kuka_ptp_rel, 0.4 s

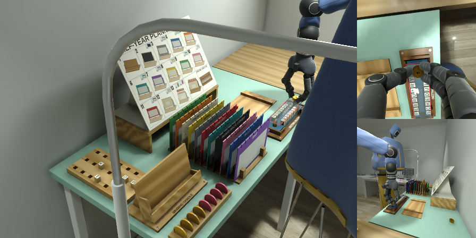R joints 93 61 -117 116 -67 -9 -48, 610 -396 72, 0 1 -100, -98 -19 0, 15, tips 0 -19 176, 15 16 176, -15 21 178. Torso joints 815. Base. Camera -278 716 856, 71 -44 -56, -53 -85 0

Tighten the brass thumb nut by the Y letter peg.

GRIP(22.4)
SET_thumb({thumb_x 0.0, thumb_y -9.3, thumb_z 2.2})
SET_index({index_x 0.0, index_y 7.2, index_z 1.1})
SET_middle({middle_x 0.0, middle_y 9.0, middle_z 2.0})
